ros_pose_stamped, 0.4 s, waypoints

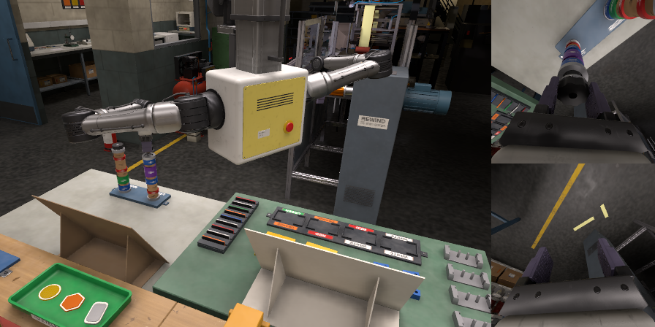R 250 -600 414, 2 8 -100, 97 -24 0, 76. L 475 217 279, 0 0 -100, 91 -42 0, 46. Base. Camera -846 723 865, 70 -56 -44, -62 -79 2
right_pose: {position: {x: 0.2500, y: -0.5996, z: 0.4138}, orientation: {x: -0.788, y: -0.615, z: -0.034, w: 0.026}}
right_gripper: {position: 0.0761}
left_pose: {position: {x: 0.4749, y: 0.2173, z: 0.2785}, orientation: {x: 0.841, y: 0.540, z: 0.000, w: 0.001}}
left_gripper: {position: 0.0458}
base: {forward: 0.0000, left: 0.0000, turn_left: 0.000}

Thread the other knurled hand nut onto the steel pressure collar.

right_pose: {position: {x: 0.2498, y: -0.5996, z: 0.4139}, orientation: {x: -0.788, y: -0.615, z: -0.034, w: 0.026}}
left_pose: {position: {x: 0.4750, y: 0.2174, z: 0.2697}, orientation: {x: 0.841, y: 0.540, z: 0.000, w: 0.001}}
left_gripper: {position: 0.0340}
base: {forward: 0.0001, left: 0.0001, turn_left: 0.000}
